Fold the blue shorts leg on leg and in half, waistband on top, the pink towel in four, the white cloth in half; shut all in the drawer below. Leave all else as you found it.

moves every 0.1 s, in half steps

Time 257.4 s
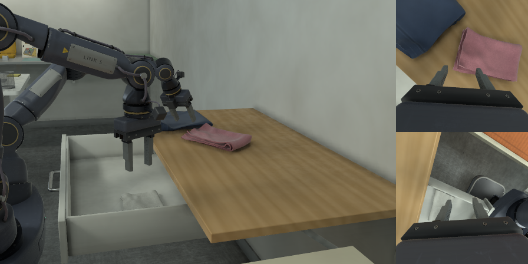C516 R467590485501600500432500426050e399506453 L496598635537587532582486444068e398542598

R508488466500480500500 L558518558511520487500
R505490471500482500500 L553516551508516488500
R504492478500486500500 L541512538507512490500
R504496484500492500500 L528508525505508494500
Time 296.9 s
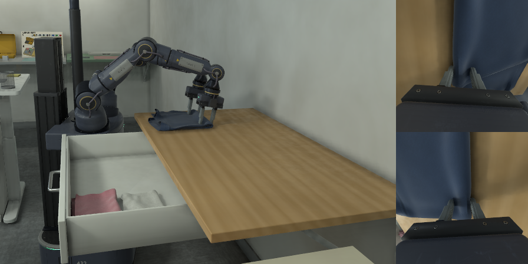C516 R516616685483598495595518528037e450535688 L503615728483598495406483472036e436546744

hold
R499500502499500497497 L496500503500500500497
Le502496505
R497498501500500500497 L497498501500500500497
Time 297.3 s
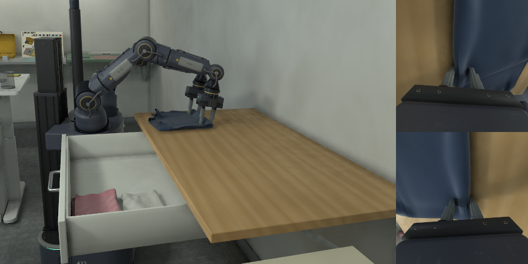C516 R516616685484599495595517527031e450535688 L503615728483598495406482472031e436546745

hold
R497500501500500500497 L499500502498500499497
hold
R497498501500500500497 L499500502501500498497
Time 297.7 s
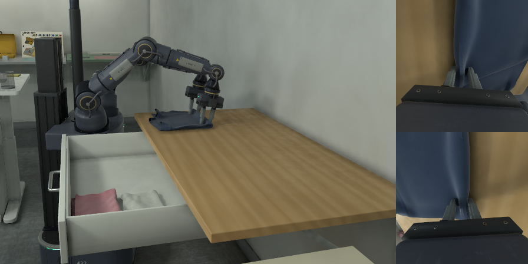C516 R516616685483598495595517528026e450535688 L503615728483598495406482472026e437546746

R499500502 L499500502
R499500502500500500497 L499500502500500500497
hold
R497500501498500499497 L499502502500500500497
